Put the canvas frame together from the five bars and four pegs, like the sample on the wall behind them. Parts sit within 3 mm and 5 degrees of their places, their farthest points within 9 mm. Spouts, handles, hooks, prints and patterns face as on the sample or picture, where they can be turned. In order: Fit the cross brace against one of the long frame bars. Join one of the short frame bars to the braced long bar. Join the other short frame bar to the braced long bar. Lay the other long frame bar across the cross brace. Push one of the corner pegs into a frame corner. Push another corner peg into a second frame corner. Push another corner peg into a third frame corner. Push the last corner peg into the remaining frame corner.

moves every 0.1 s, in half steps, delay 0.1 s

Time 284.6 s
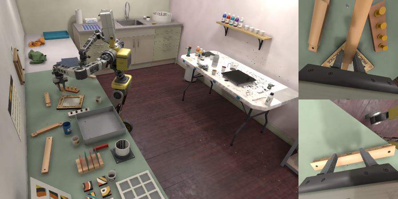C533 R339758768500600500595500469070e370671824 L321746655500600499583500555029e378680611

L495500622502568500500
L495500622500568500500
L495500622500568500500
L495500622502568500500
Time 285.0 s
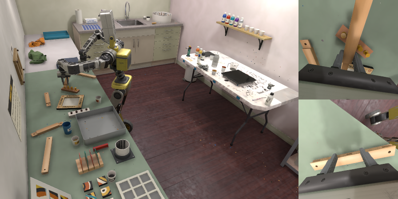C533 R339758768500600500595500469070e370671824 L320746681500600499600500507029e361677624

L495510618502560500500e432492580
L496524612502550500500e437498587
L503548595500528502500
L508564576500508502500
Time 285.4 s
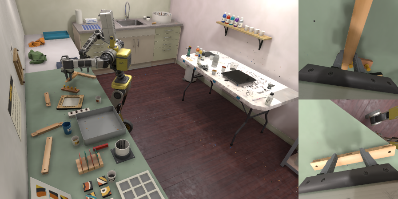C533 R339759768500600500595500469070e370671824 L320752705500600499596499471029e347677642

L510566551
L509558533502500500500
L505542517
L501526504
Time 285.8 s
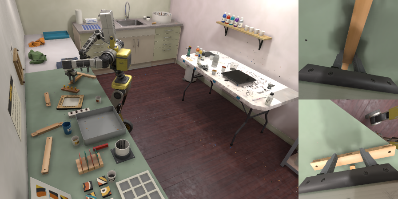C533 R339758768500600500595500469070e370671824 L322764714500600500595500470029e343684650

L500512500
hold
hold
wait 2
R500514500
